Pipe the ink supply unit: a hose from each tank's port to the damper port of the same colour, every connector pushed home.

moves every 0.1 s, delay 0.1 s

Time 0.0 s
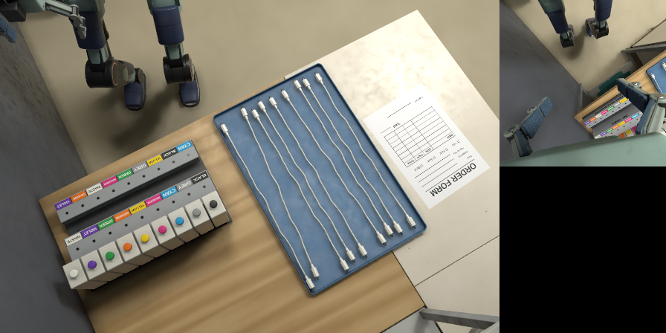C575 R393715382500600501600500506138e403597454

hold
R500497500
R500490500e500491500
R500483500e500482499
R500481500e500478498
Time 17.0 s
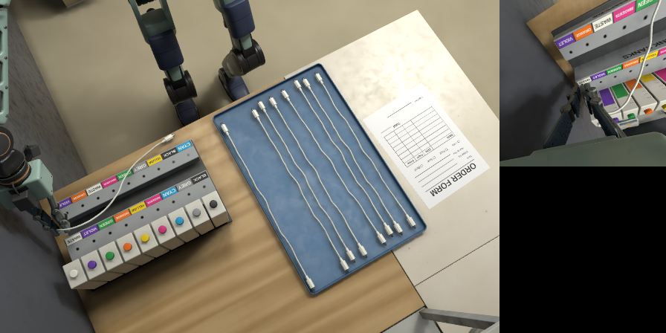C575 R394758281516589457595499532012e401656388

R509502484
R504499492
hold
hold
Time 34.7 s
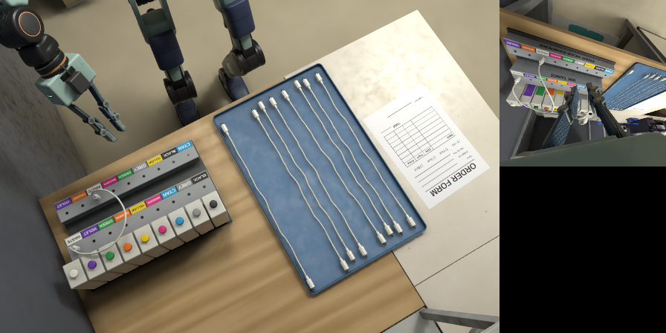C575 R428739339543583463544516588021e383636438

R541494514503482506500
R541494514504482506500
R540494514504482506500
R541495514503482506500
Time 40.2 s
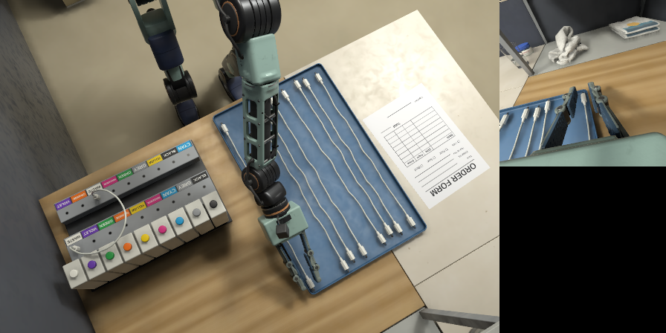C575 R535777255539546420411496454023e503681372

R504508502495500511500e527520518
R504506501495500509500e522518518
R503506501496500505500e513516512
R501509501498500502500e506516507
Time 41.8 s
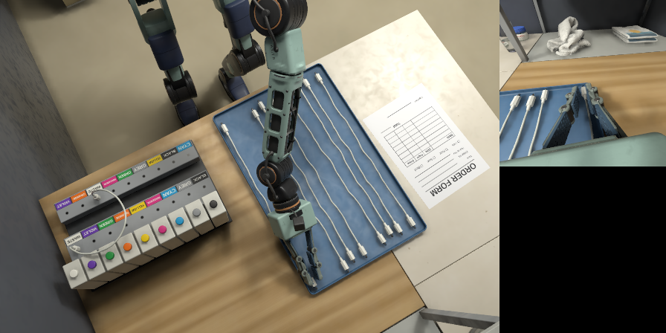C575 R539782257533545417414479454016e516693381

R502502501504500492500
R500503500505500490500
R500503500506500490500
R500502500504500493500
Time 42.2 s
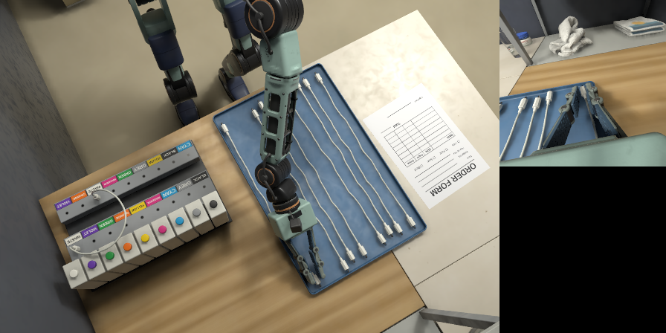C575 R540783258537546419412491454016e513691379

R499501499502500495500
hold
hold
hold
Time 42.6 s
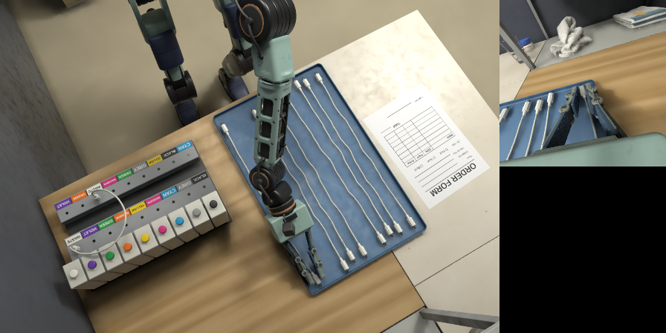C575 R540784258541546421411500454016e510691376

R500500501501500500484
hold
R500500500
hold
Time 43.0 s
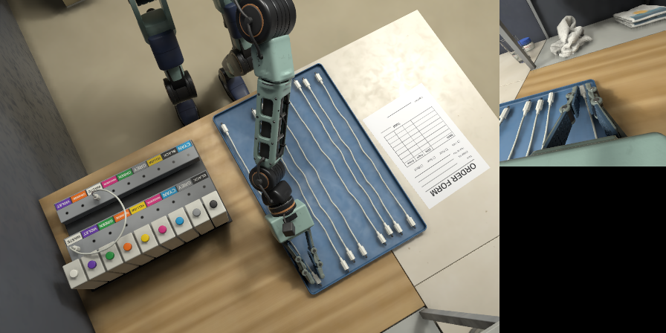C575 R540784258541546422411501454014e510690376

hold
hold
hold
hold
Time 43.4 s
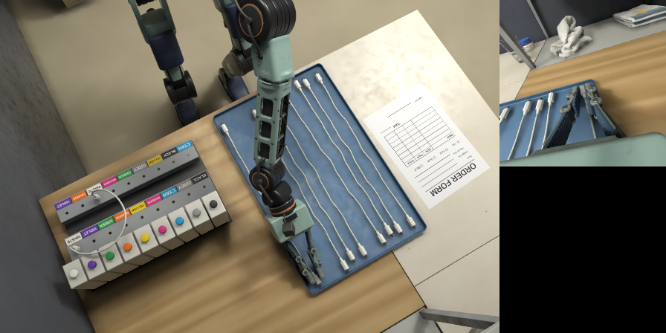C575 R540784258541546422411501454013e510690376

R500490500
R499480502
R492471509502504498500
R484468518505509496500
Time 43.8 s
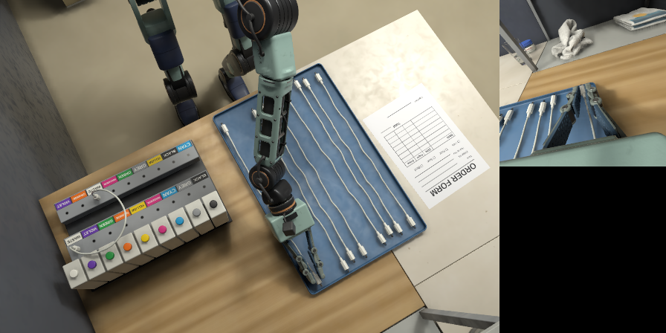C575 R539778259541546421411501455013e513682377

R479468525507513494500e512445511
R474471529509516494500
R473474531509516494500
R473473531509516493500
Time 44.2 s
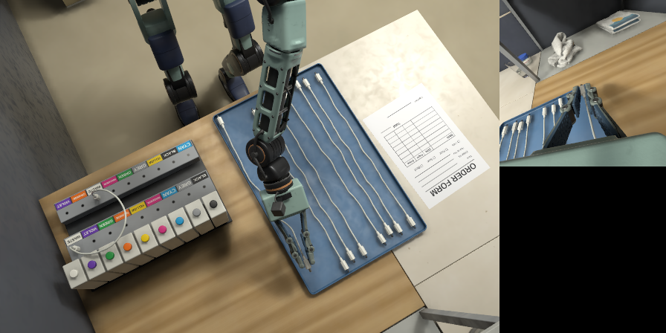C575 R529765270529552419404513474013e517658384

R473473530509516493500
R473473531509516493500
R472472531509516493500
R472472531509516493500
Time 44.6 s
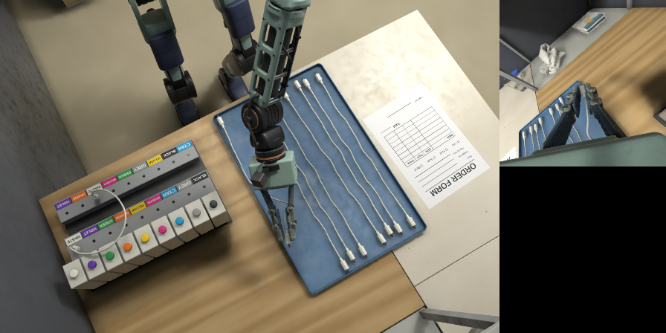C575 R518753284516559421403525499013e516638392

R472474530509516493500
R471475529509516493500e480459519
R470478528509516493500e478463517
R468481526508516493500
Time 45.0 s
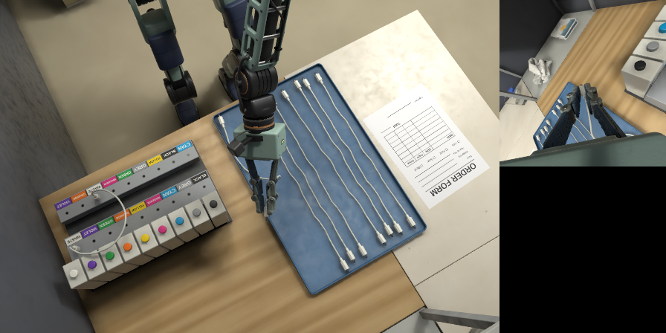C575 R506741297505567426410534525013e508620400

R466483525508517492500
R466485524508517492500
R464487522507517493500
R463489521507517493500
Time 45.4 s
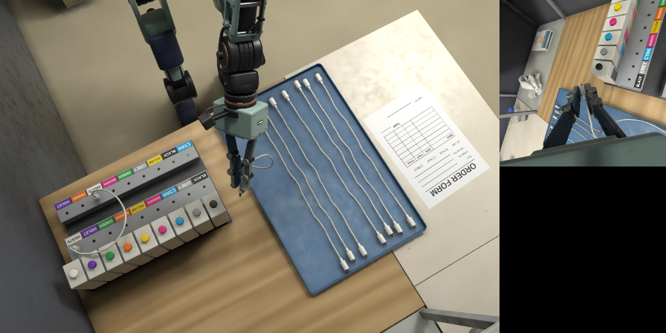C575 R492734309496575434423540550012e499609407

R463492519507516493500
R462494517506516493500
R461496516506516492500
R460497516506517492500
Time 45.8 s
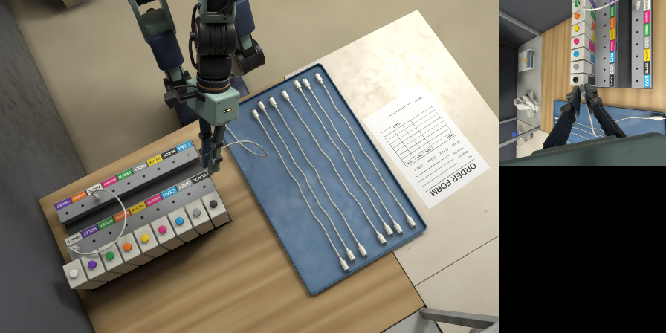C575 R477731316491581442440542568012e491604409

R459499515506517493500
R459499515505517493500
R459499515505516493500
R459500515505516492500
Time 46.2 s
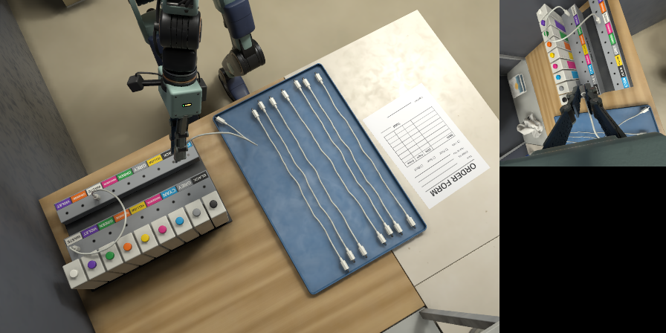C575 R458730324487587453468541585012e476599410

R459500513505517492500
R459500512505517492500e478498499
R459500510505516492500e477500497
R460500508504515491500e475501496
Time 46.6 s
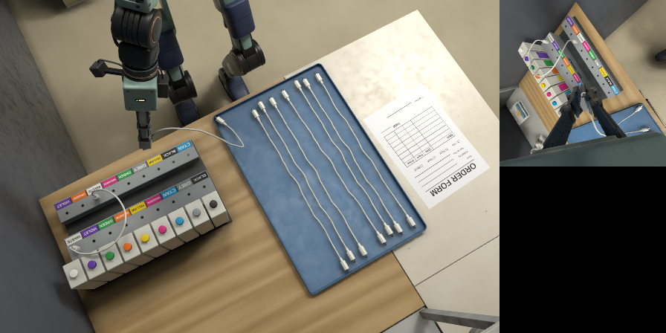C575 R442730330487592462493537592012e467598410

R458501506503516490500
R458501504502516490500
R459501501500515490500
R460501498499515490500
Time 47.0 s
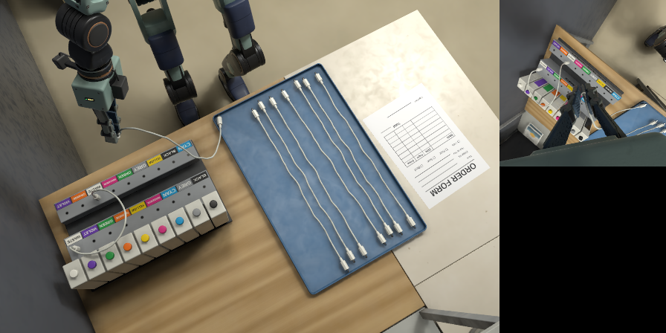C575 R422730333494595469524531592013e452600408

R461501494499515489500
R462501490498514488500
R463502487497514488500
R465503485496514488500e473517488
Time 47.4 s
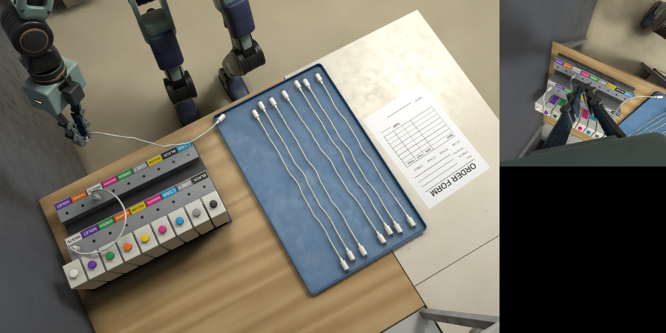C575 R407731330502595468546528584013e443603405

R470504481496514488500e476519486
R474505477497515489500e477520485
R482507473498515489500e481522483
R491510468499515489500
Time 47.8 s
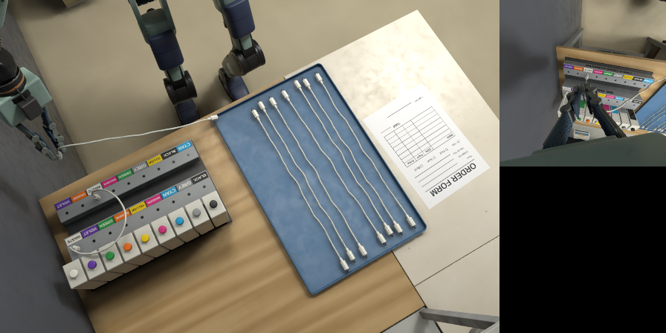C575 R392733321512592462570519569013e429614396

R503513462500515489500
R514516456501514490500
R520522456502512492500
R520528460502510493500
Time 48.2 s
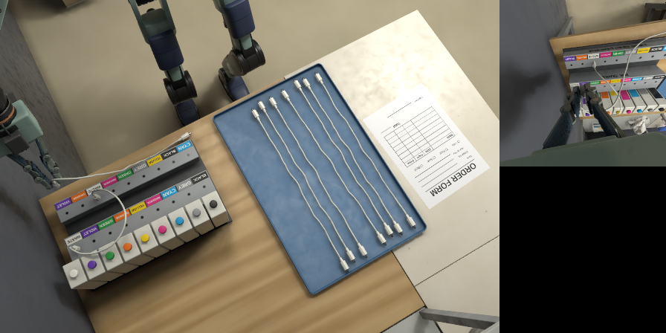C575 R395739303519590460585506552013e428627385

R518537467500507496500
R515542474499503498500
R515532474
R516519472
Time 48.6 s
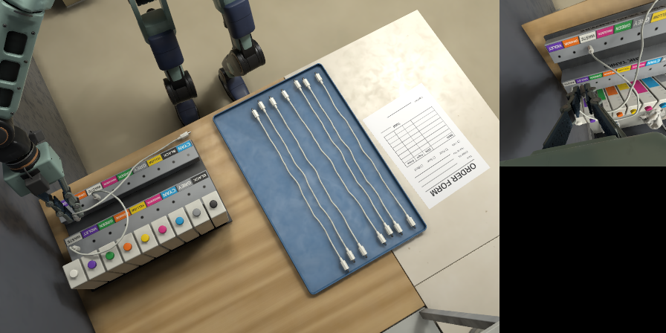C575 R402755290521589460589499545013e428643375

R514507476
R509502484
R504499492
hold
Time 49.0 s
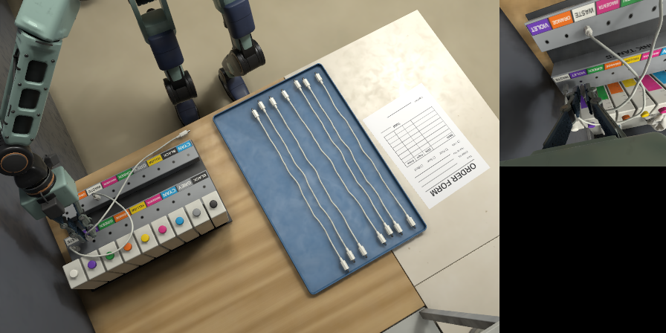C575 R407758281520589460589500545013e431648372

hold
hold
hold
hold
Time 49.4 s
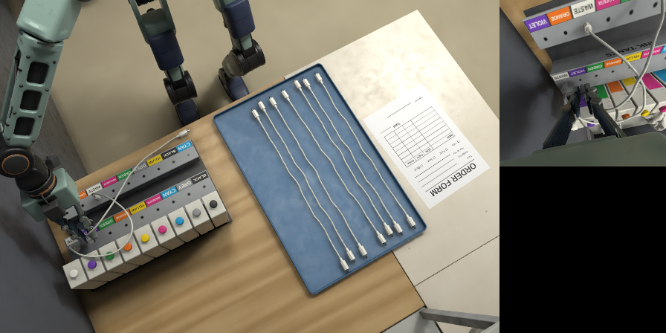C575 R407758280520589459589500545013e431648372

hold
R498503500502500498500
R497507500503500495500
R496509501502500495500
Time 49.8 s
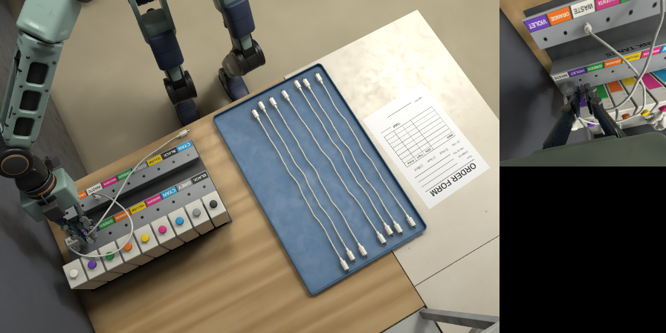C575 R407758280521589460589499545013e431649372

R498509501501500497500
R500508500
R501509501
R500511502
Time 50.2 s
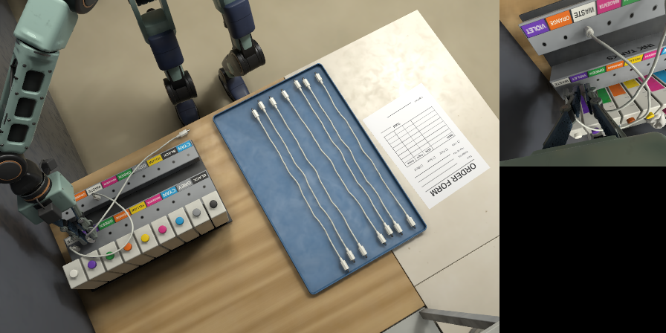C575 R406762280526589462589493545013e428655371

R501515502
R501520503
R501525504
R502528505503500500500e503515495
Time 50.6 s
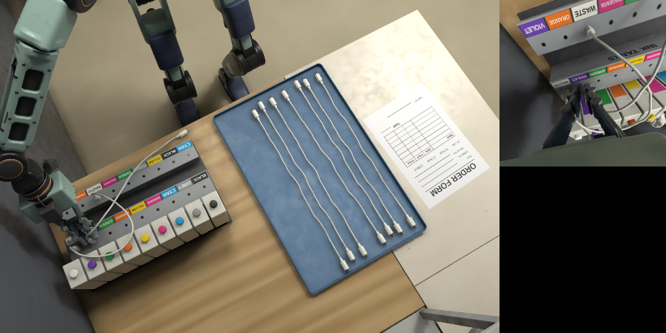C575 R406763280526588460589494545012e427656371

R503531505
hold
hold
R502524504
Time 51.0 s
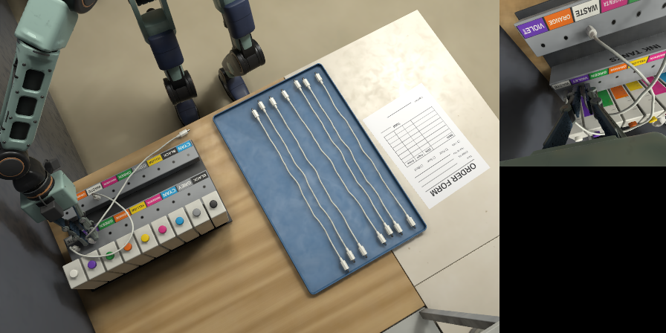C575 R406764280526587458589494545012e427657371

R502519504
R502512502
R501506501
R501502501
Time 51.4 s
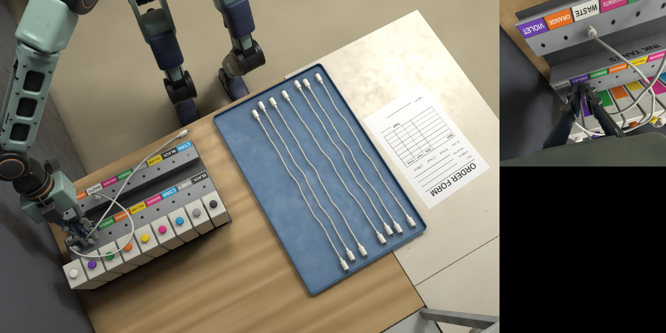C575 R406764280526588460589494545012e427656371

R500499500
R500498500
hold
hold
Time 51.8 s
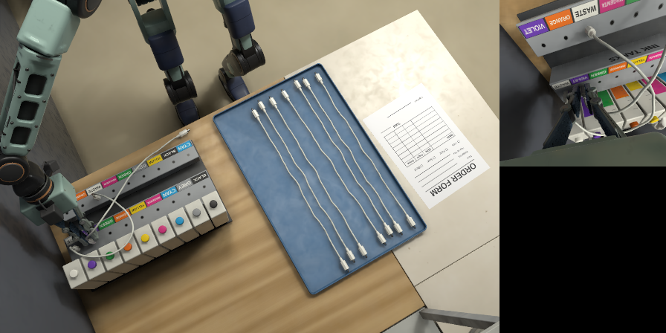C575 R406764280526589462589493545012e428657370

R500498501500500499510
R500498501500500499509
hold
hold
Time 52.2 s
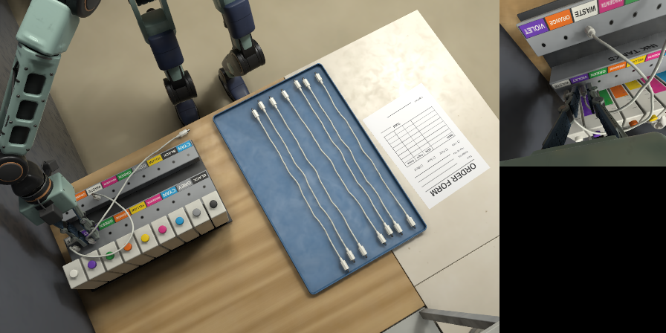C575 R406763280526589462589493545023e428656371

hold
hold
hold
hold
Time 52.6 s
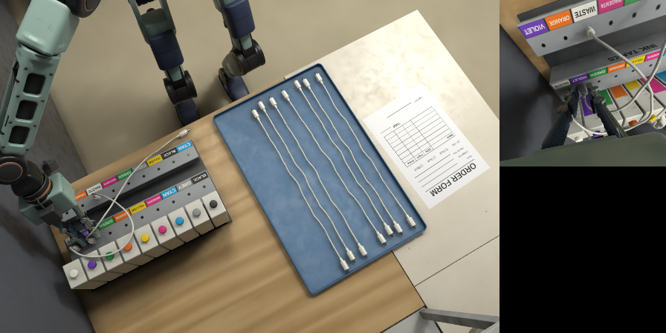C575 R406764280526589462589492545022e428656371

R498492503
R496481506
R493466511502501500500
R493457516504503498500
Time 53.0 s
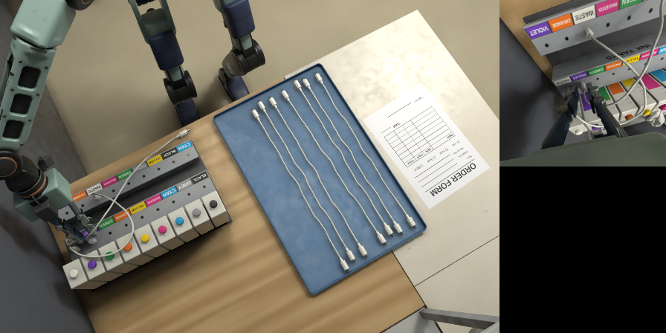C575 R404758282526589462589492544022e428653372

R495455519507506495500
R497459521510509493500
R501465521512511492500
R504470522513511492500
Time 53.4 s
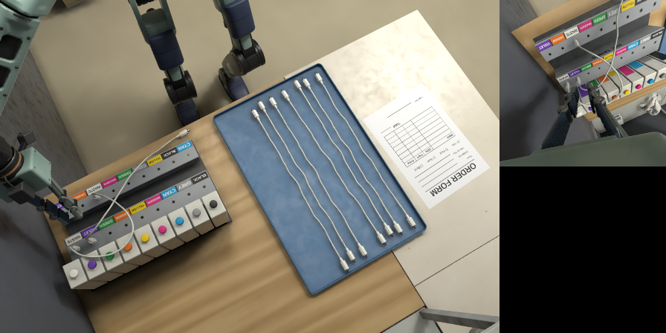C575 R403737292530591471593479530022e430638377

R507477523513511492500
R509483525513511493500
R513490527513511494500e511489502
R515495528513511494500e512491501
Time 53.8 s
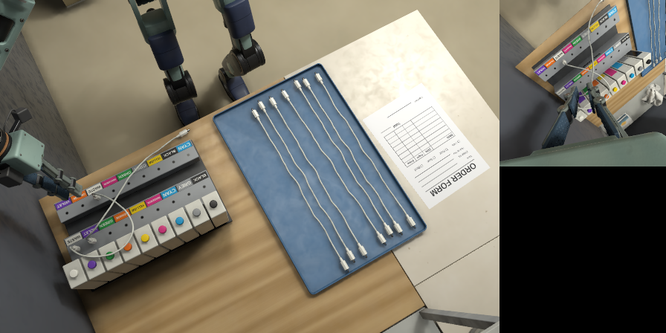C575 R406730301535592481594467511022e432634379

R517499529514511494500
R517502530514511495500
R519505531514510495500
R520507532515510495500
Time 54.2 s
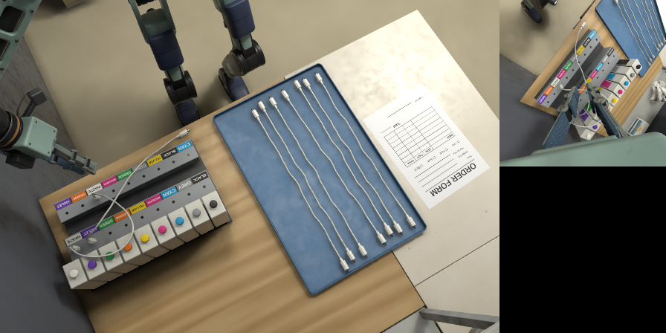C575 R415730316541591494590459485022e438628380

R520509530515511496500
R521511528514511496500
R522513527514510497500
R522515526515510497515
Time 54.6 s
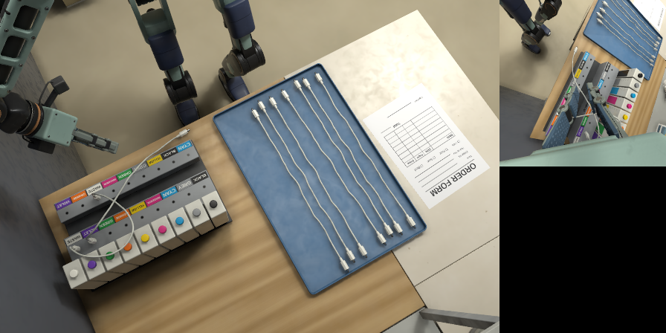C575 R424734329546588506583459462022e442627380

R522517524515510498500
R523519522515510498500
R524521519515510499500
R524523518516510499500
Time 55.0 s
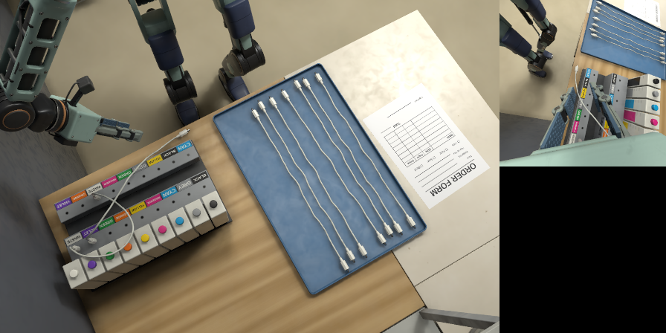C575 R434743338550584518574468441037e446630377

R525525516516510500500e513519486
R525527515515510500500e513521486
R525527513515510500500
R524527513515510500500
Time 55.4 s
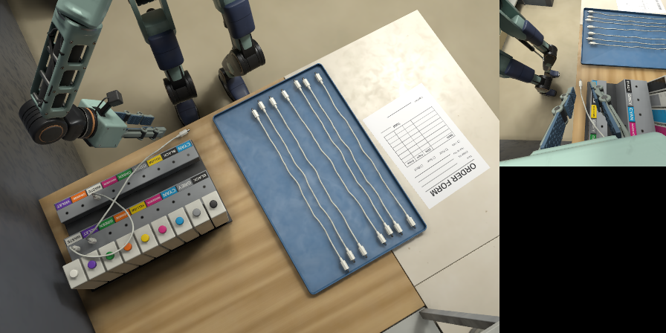C575 R444752344554579528565482426037e450636372

R523530512514509501500
R520533511512508501500
R513535507508505500500
R506533502504502500500
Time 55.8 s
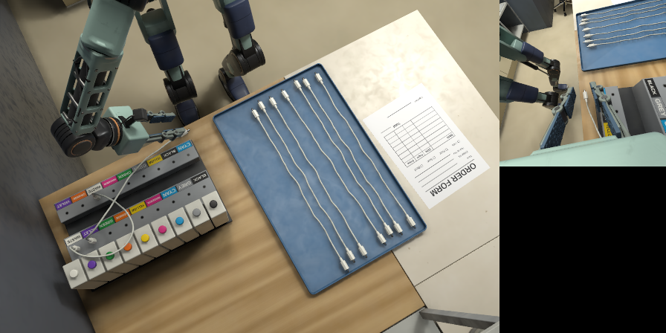C575 R453766349557573537555499417037e453647367

R501525500501501500500
R500517500
R500508500
R500503500
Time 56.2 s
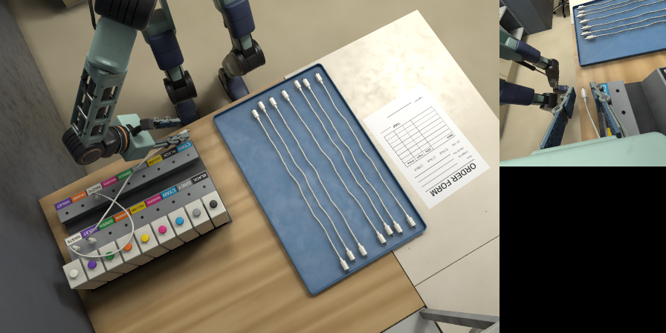C575 R454776349558572538554500416037e452657364

hold
hold
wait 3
R498504502500500500485
R496508503
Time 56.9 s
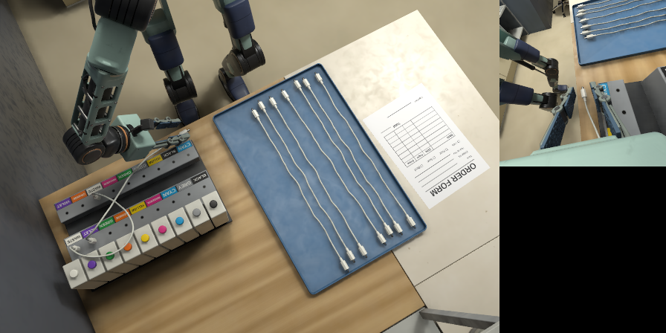C575 R454776349558573537554500416036e451658364

R496510502
R497510501
R499510501501501500500
R499509500
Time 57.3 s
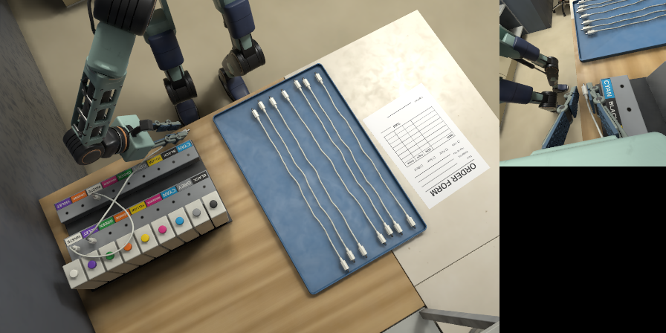C575 R452781350558572537554500416022e450662364

R500508500500500500500
R500506500
R500503500
hold
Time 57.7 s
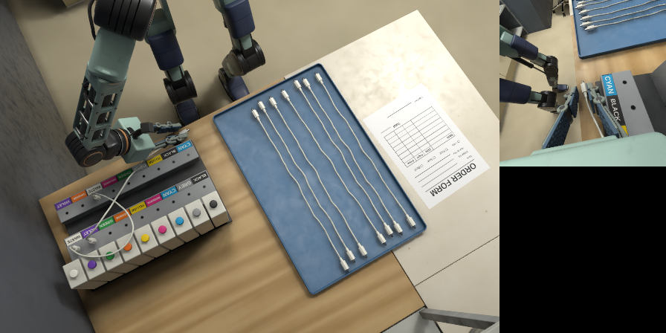C575 R452784350558572538554500416022e449664363

R500501500500500500479
hold
hold
hold
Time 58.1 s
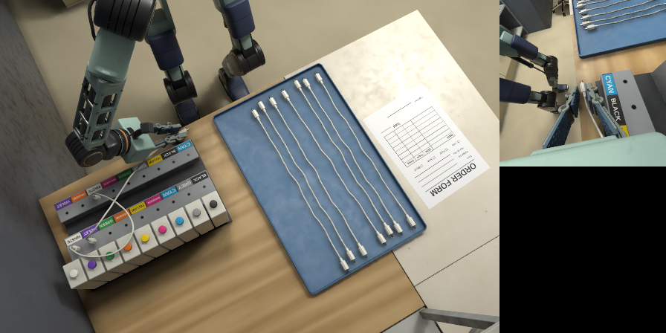C575 R452784350558572538554500416014e449664363

hold
hold
hold
hold
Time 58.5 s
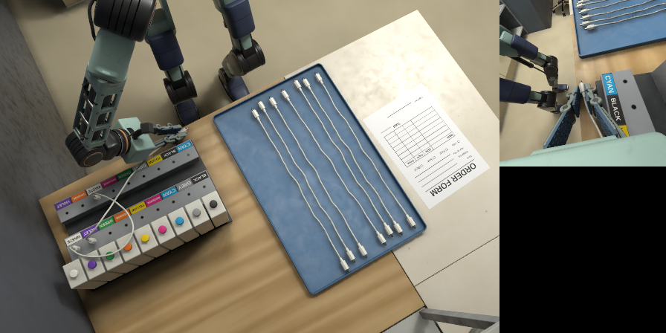C575 R452784350558572538554500416012e449664363

R500491500e505492501
R499481499499499501500e507484502
R493474497496496503500e510475504
R487472495494492506500e513470506
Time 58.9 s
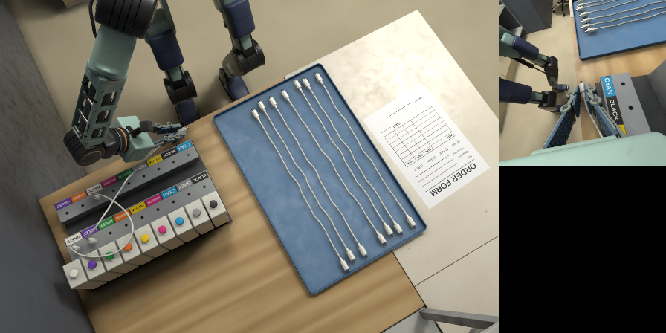C575 R452779350557573537555500416012e452657364

R482475493493490509500
R480481493492488510500
R479483492491487510500
R480483491491488510500
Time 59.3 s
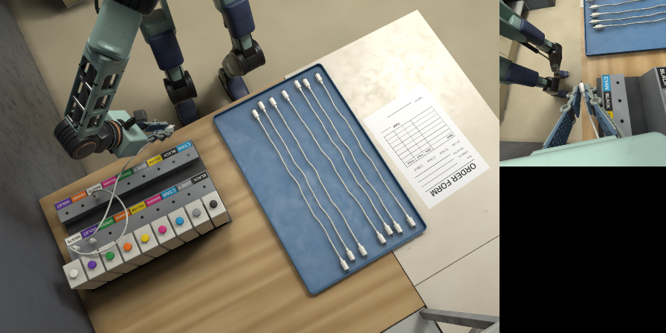C575 R444769347541584535567498426012e458645368

R480482491491488510500
R480482492491488510500
R480483492491488510500
R479483491490488510500
